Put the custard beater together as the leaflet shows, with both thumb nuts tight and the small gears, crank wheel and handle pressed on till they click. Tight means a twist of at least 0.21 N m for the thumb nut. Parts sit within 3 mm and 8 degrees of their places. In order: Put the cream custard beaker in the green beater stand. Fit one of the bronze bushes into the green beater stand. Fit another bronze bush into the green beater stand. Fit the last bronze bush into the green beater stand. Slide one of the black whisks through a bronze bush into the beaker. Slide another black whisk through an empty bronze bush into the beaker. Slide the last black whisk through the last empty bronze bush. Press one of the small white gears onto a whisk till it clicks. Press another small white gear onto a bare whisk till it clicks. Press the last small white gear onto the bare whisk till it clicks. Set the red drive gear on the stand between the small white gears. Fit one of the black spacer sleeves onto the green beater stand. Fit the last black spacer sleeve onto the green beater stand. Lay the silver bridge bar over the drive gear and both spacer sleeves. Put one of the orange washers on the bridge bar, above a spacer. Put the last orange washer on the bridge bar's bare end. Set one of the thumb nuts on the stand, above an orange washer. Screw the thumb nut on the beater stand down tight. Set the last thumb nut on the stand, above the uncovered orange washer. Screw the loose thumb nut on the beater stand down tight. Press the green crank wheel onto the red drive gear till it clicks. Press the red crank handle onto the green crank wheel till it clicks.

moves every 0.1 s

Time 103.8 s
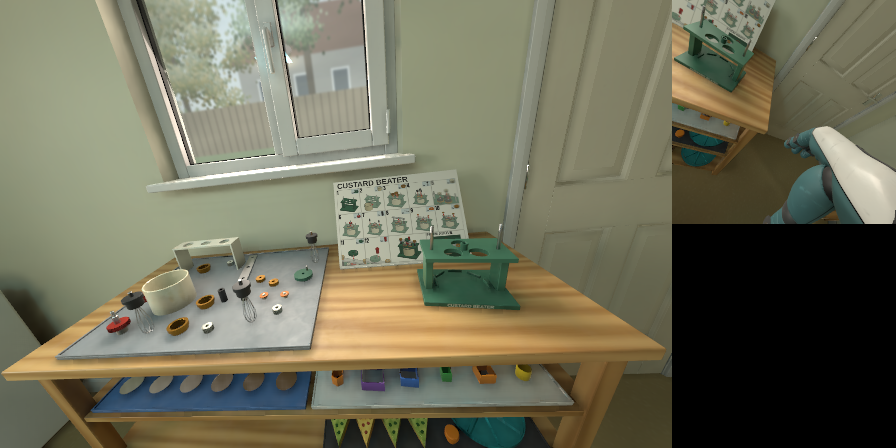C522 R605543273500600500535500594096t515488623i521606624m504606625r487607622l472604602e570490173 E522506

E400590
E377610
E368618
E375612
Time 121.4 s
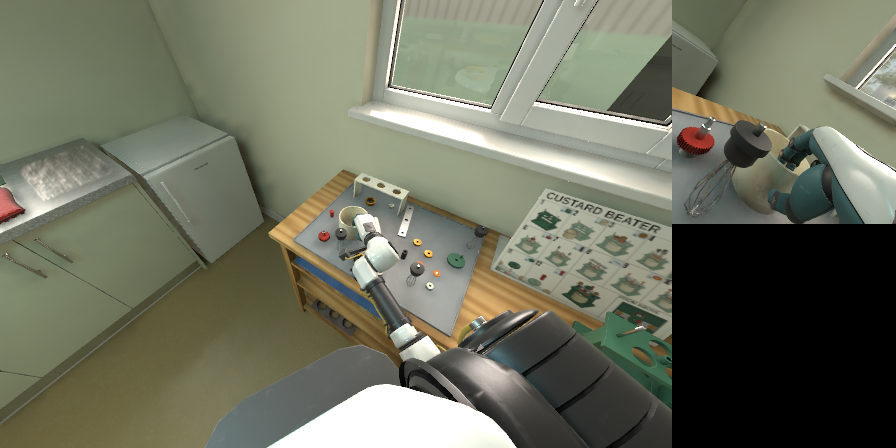C549 R514655382490585552484447583024t515527624i524567626m506566626r490540566l479539560e547633262 E475548

hold
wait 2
Rt500506500i500494500m500494500
hold
Ri500494500m500494500
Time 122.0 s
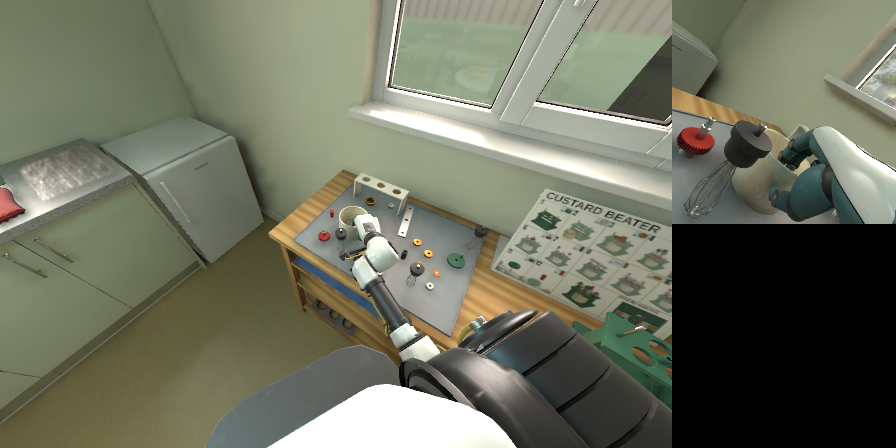C549 R514655382490585552484447583016t515531625i524562626m506562626r490540566l479539560e547633262 E475548

Rt500505500i500494500m500494500
Rt500504500i500494500m500494500
Rt500505500i500494500m500494500
Rt499500500i500498500m500494500
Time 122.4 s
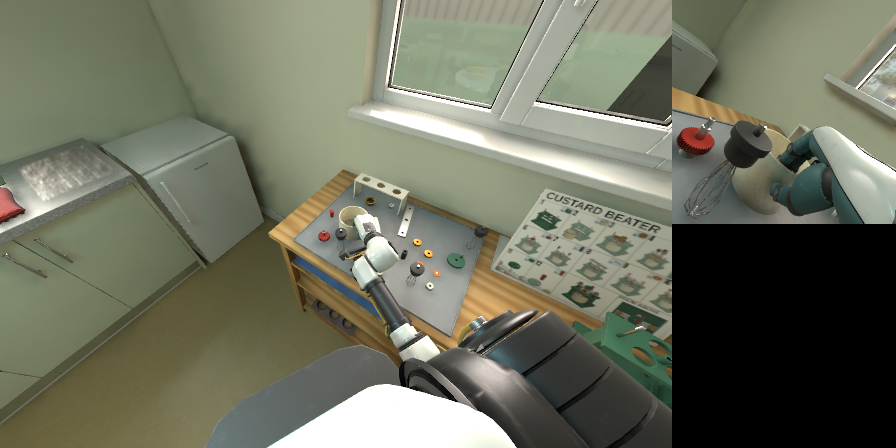C549 R514655382490585552484447583006t515535625i525557627m506555626r490540566l479539560e547633262 E475548

Rt500509497i499494498m500496498r500500499l500500499
Rt502519493i497489495m499493495r500500497l500500497
Rt503527488i497486494m499490493
Ri497488495r500500497
Rm499489494r500500497l501501498
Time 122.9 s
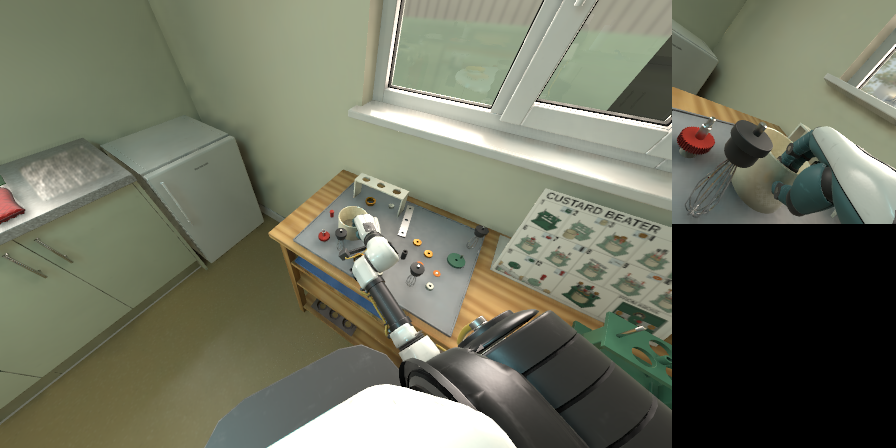C549 R514655382490585551484448584001t515538624i524554625m506554625r490540563l479539557e547633262 E475548

Rt504524490m499488493l501501498
Rr500500497l501501498
Rr500500497l500500498
hold
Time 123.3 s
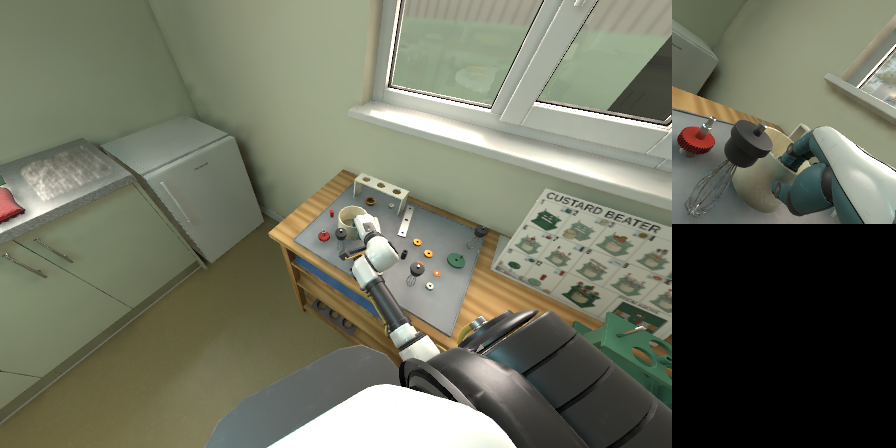C549 R514655382490585551484448584001t515538624i523554625m507554625r490540559l479540554e547633262 E475548

Rr500501497l500500498
R499494499
R499486499500501500500
R501475497500502500500m498488493r500501499l500501499
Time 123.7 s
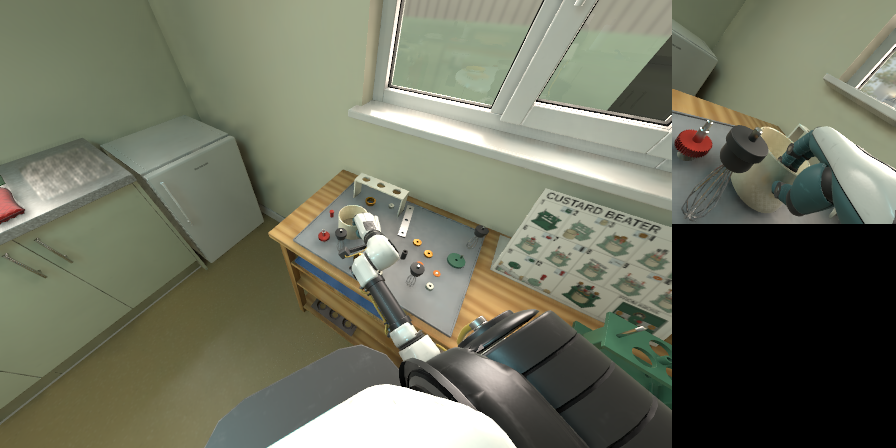C549 R514652382491586551484449584001t515538624i523554625m507554625r490541557l479540552e547633262 E475548

R505466492501503500500
R511461484501504500500
R517457476501506500500r499501499l500501499
R520456473501506500500
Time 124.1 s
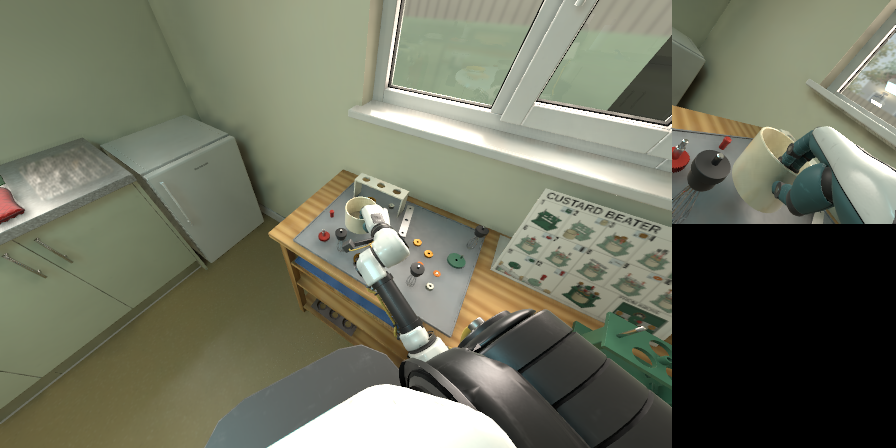C549 R520637375494586551490448585001t515538624i523554625m505554625r490542556l478542551e553632259 E475548

R520457473501506500500
R518461475501506500500
R515468480501505500500
R509478486501503499500
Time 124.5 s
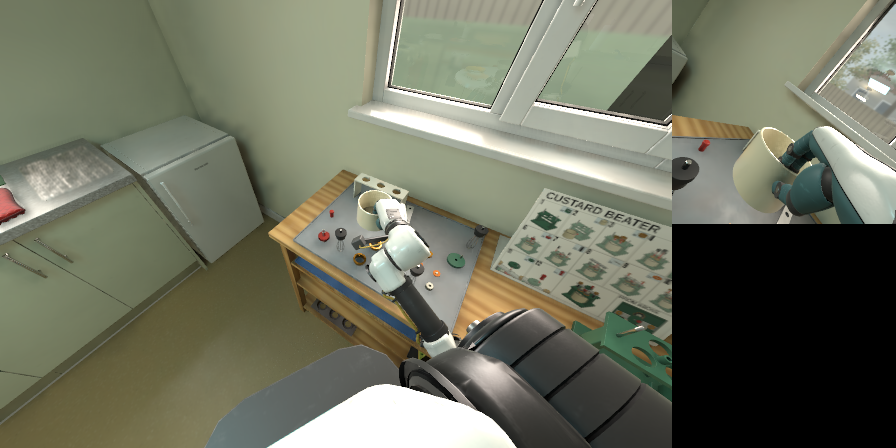C549 R527622366498585552496448585001t515538624i523554625m505554625r490542556l478542551e564629257 E475548

R504488493
R500495498500501500500
R498498500
hold
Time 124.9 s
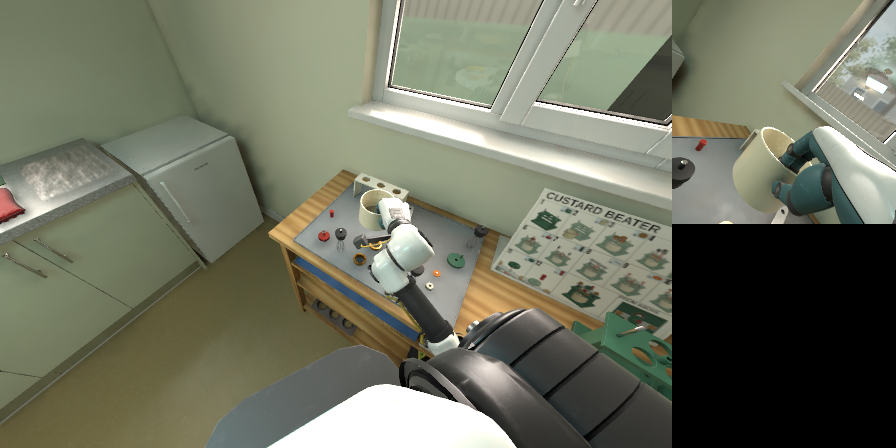C549 R528621365498585552497448585001t515538624i523554625m505554625r490542556l478542551e566628257 E475548

hold
B496499495
B490496486
R500497498 B482493474
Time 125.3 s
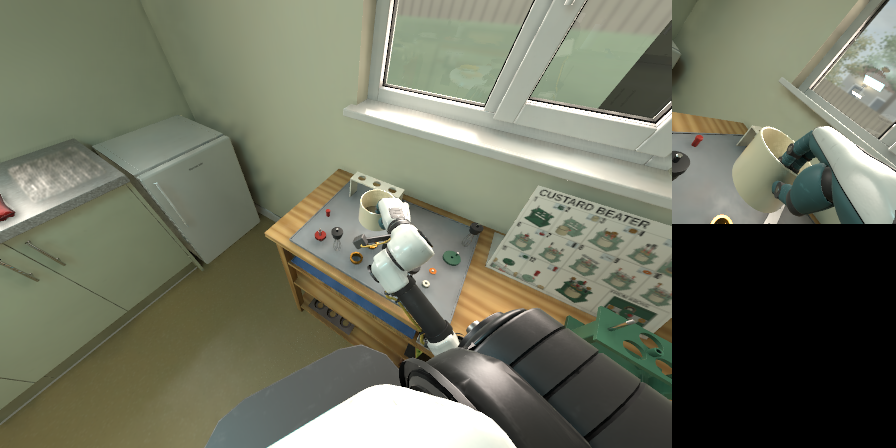C549 R529621365499586552497448586001t515538624i523554625m505554625r490542556l478542551e567628257 E475548

R502496496502500500500 B474491463
Rt503524490i499491497r500501500 B466489453
B460487445
B455485438
